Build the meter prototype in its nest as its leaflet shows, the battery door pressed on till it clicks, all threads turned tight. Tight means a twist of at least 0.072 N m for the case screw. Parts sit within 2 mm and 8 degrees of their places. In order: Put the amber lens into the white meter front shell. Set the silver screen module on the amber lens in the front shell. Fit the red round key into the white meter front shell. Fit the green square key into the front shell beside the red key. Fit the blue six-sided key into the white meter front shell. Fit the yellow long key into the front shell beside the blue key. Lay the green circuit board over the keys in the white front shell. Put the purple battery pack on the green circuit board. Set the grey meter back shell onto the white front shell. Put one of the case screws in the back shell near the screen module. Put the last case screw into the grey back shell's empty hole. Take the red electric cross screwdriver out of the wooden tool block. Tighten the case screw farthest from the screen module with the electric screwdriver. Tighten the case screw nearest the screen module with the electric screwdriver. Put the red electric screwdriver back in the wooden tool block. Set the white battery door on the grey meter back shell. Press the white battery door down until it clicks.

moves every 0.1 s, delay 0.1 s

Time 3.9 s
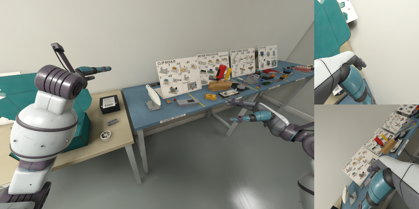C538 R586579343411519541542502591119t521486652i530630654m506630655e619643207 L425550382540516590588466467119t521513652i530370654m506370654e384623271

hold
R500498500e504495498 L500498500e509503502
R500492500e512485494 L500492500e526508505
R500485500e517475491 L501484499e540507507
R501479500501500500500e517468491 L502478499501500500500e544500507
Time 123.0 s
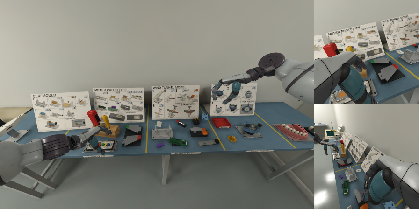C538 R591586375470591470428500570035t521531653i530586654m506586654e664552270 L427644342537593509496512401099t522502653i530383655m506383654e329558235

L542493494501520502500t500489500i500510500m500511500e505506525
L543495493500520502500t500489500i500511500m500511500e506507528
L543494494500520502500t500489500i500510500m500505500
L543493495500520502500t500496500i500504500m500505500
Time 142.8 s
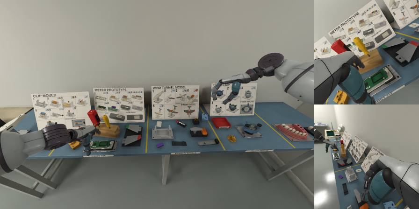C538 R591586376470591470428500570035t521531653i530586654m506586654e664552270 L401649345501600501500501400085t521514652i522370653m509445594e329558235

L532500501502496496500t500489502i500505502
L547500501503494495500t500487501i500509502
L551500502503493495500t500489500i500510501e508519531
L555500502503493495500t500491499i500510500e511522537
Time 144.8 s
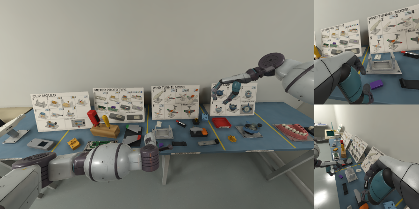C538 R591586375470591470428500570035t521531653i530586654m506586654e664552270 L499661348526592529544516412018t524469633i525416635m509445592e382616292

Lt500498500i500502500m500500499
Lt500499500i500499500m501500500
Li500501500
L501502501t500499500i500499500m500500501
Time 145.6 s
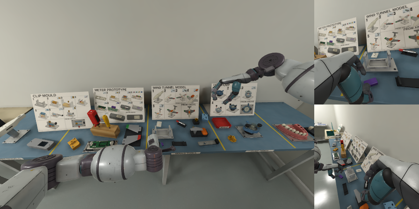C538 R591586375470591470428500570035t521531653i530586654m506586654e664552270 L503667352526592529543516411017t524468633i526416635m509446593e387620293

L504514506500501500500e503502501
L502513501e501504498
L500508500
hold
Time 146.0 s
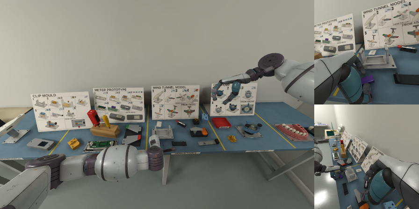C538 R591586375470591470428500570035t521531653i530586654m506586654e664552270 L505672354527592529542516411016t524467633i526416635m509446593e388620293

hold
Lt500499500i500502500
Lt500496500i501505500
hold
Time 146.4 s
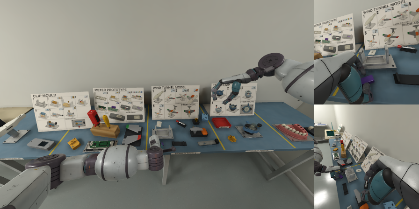C538 R591586376470591470428500570035t521531653i530586654m506586654e664552270 L504672354527592528542515411014t525466633i526418635m509446593e388620293

Li501505500
Li500505500
Lt499499500i500505500
Lt500498500i500502500
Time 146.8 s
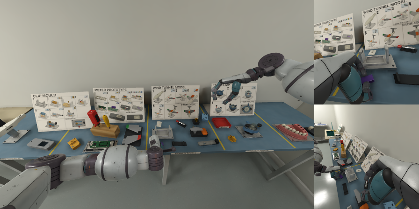C538 R591586376470591470428500570035t521531653i530586654m506586654e664552270 L504672354527592529542516411008t524463633i526424636m509446593e388620293

Lt500501500i500501499m500500499
Lt500499499i500502498m500500497
Lt500498499i501503498m500501496
Lt500497499i500503499m500500496
Lm500500496
Lt500496499i500504499m500500496
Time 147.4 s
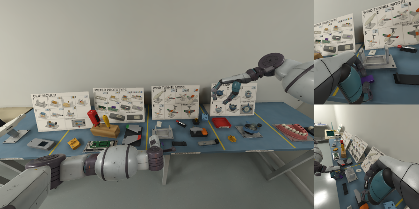C538 R591586376470591470428500570035t521531653i530586654m506586654e664552270 L504672354527592529542516411008t524463633i527424635m509446589e388620293

L500497500t501495499i501505499m500500496
L499484500m500500496
L496470500t501493498i501506498m500500496e493489505
L480468500500502500500m500500496e476480500
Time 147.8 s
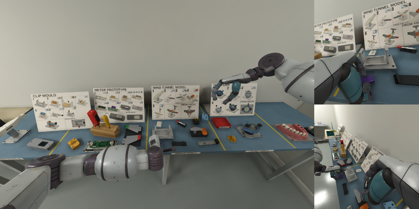C538 R591586375470591470428500570035t521531653i530586654m506586654e664552270 L504668354527592529542516411007t525463633i527425635m509446583e387619294

L462475500500505500500t500496498i500504498m500499497e458472488
L447487500500506500500e444469475
L442492501500507499500m500499500e441465468
L440497500500507499500e443463463
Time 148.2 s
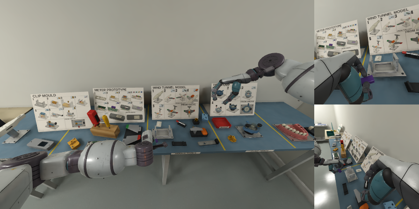C538 R591586375470591470428499570035t521531653i530586654m506586654e664552270 L489659354528592527536516408008t524463633i526425635m509445580e368606286

L440497500500507500500m500500501e446461459
L440496500500507500500t501495498e451459457
L440497500500507500500t501494498i501505498m500500499e456459456
L440497499499507500500i501506498e461459455
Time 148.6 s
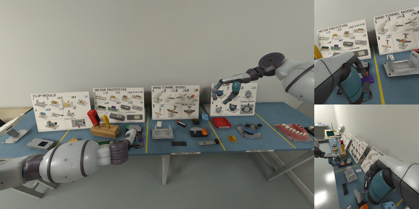C538 R591586375470591470428499570035t521531653i530586654m506586654e664552270 L464658353531592524527516405008t524463633i526425635m509445581e347590269

L440496500500507499500t500493497i501507497e466459455
L440496500500507499500m500500499e471460456
L440498499500507500500t501492497e476463457
L441496500500507500500e481465460
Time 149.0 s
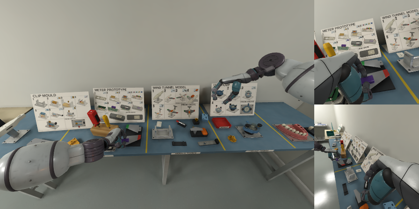C538 R591586375470591470428500570035t521531653i530586654m506586654e664552270 L443657353533592522519516403008t524463633i526425636m509444579e338578255

L441496500500506500500e485466463
L441498499499506499500
L444499500500506499500
L458510500500505500500
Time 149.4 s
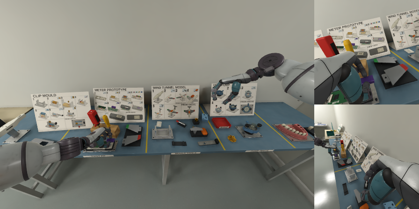C538 R591586376470591470428499570035t521531653i530586654m506586654e664552270 L416656353536592518509516402008t524463633i526425636m509444579e330562237

L476520500
L491516501499501500500
L497507501
Lt501493497
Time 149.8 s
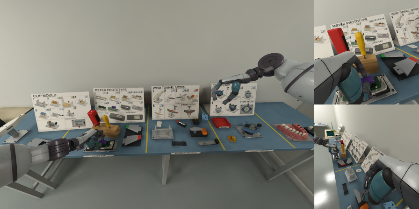C538 R591587376470591470428500570035t521531653i530586654m506586654e664552270 L408661353537592516505515401008t524463633i526425636m509444579e330562236

Lt501495498i501504498
Lt501496499
Lm500500501
L500501500501500500500m500500502
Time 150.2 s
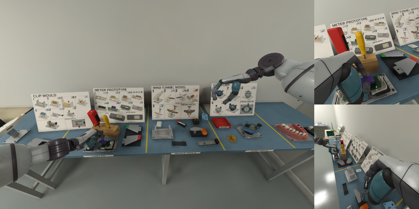C538 R591586376470591470428500570035t521531653i530586654m506586654e664552270 L407661353536592516505515401008t524463633i527425636m509444579e330562236

L500503500503499499500
L500505499503499499500
L500507499502499499500
L500506500
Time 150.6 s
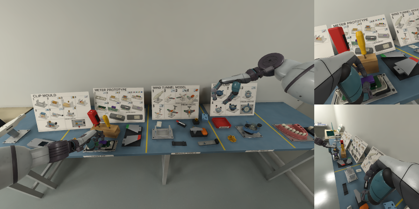C538 R591587376470591470428500570035t521531653i530586654m506586654e664552270 L407663353537591519506518402008t525463634i527425636m509444581e330564235

L500507499
L500505500
hold
Lt500496498
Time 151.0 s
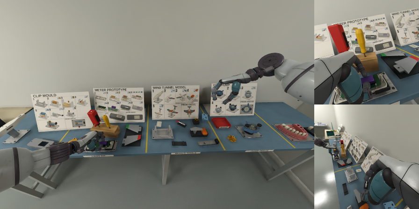C538 R591586376470591470428500570035t521531653i530586654m506586654e664552270 L407664353537591520507519402008t525463633i527424636m509444581e330565236

Lt500495498i500505498m500500499
Li501506497
Lt500497500i500503499
Lt500500501i501500500m500500501
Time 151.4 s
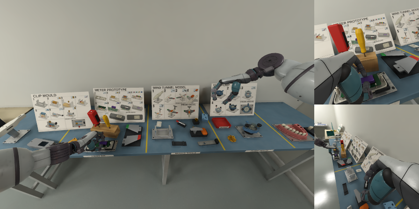C538 R591587376470591470428500570035t521531653i530586654m506586654e664552270 L407665353537591520507519402008t525462633i526424636m509444580e330565236

Lt500501500i500499500m500500501
hold
Lt500502500i500499499
Lt500503501i500498500
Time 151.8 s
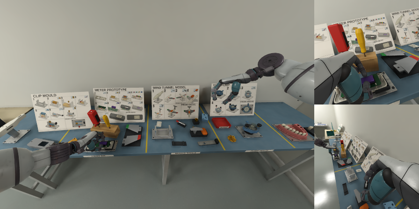C538 R591586376470591470428500570035t521531653i530586654m506586654e664552270 L407665353537591520507519402008t525463632i527423636m509444581e330565236

Lt500504501i500497500
Lt500505501
L500493500i500499500
L500479500t499503501
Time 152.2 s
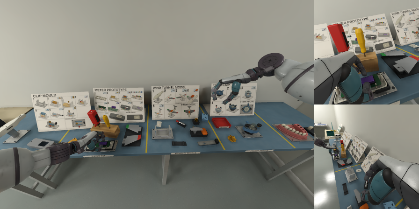C538 R591587376470591470428500570035t521531653i530586654m506586654e664552270 L407664353537591520507519402014t525467633i527420636m509444581e330564236

L501468494t499500501i499499500m500501504
L501466482t499497500m500501507
L501475472m500500507
L501487469m500500507
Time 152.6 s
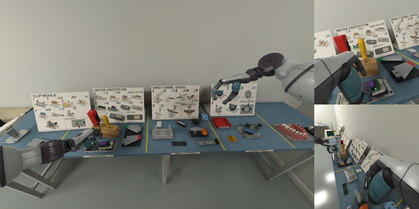C538 R591586376470591470428500570035t521531653i530586654m506586654e664552270 L408652347537591520507519402013t524465633i526420636m509445587e328556228

L501498476m500500505
L500501488t500499500
Lm500500502
L500501501
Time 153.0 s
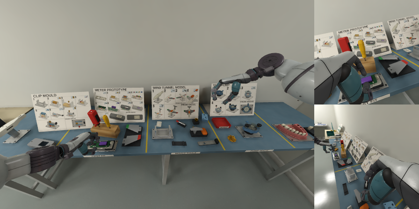C538 R591586376470591470428500570035t521531653i530586654m506586654e664552270 L408651340537591520507519402012t524464633i526419636m509446592e328553224

hold
hold
B501502500
B502505500
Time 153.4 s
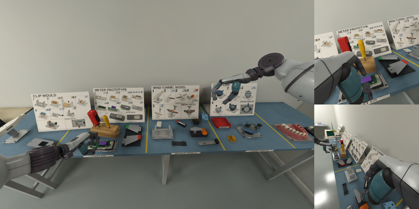C538 R591586376470591470428499570035t521531653i530586654m506586654e664552270 L408651340537591520507519402011t524464633i526419636m509446593e328554224

B503508500
B503511500
B504514500
B505517500
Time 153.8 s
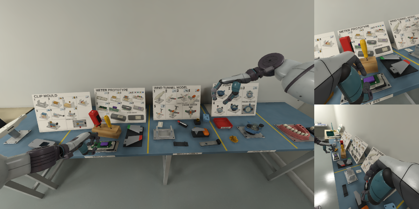C538 R591587376470591470428500570035t521531653i530586654m506586654e664552270 L408651340537591520507519402011t524464633i526419636m509446593e328554223

B506520499
B507522499
B508525499
B509527500
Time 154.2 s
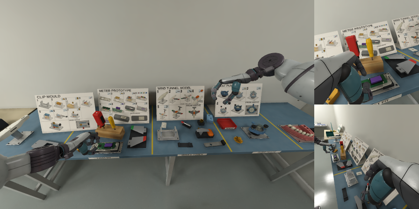C538 R591586376470591470428499570035t521531653i530586654m506586654e664552270 L408651340537591520507519402011t524464633i526419636m509446593e328554224

B509529500
B510531500
B510533499
B511535499
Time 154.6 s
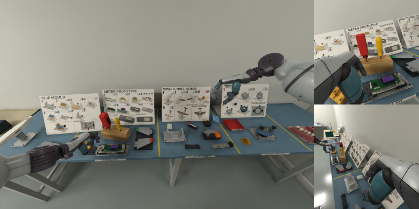C538 R591586376470591470428499570035t521531653i530586654m506586654e664552270 L408651340537591520507519402011t524464633i526419636m509446593e328554224

B511536499
B512538500
B512539500
B513540499
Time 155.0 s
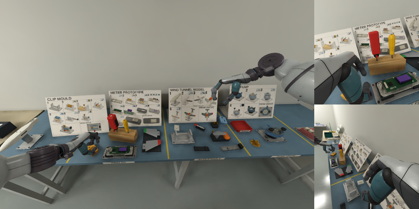C538 R591586376470591470428500570035t521531653i530586654m506586654e664552270 L408651340537591520507519402011t524464633i526419636m509446593e328554224

B513541499
B513542499
B513542500
B514542499
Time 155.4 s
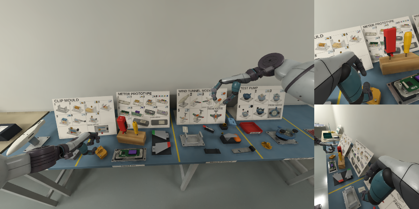C538 R591586376470591470428500570035t521531653i530586654m506586654e664552270 L408651340537591520507519402011t524464633i526419636m509446593e328554224

B514542499
B513542499
B513542500
B513542499
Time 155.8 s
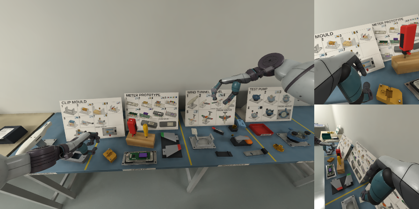C538 R591587376470591470428500570035t521531653i530586654m506586654e666552269 L408651340537591520507519402011t524464633i526419636m509446593e330553223

B513541499
B512540499
B512538500
B512537500
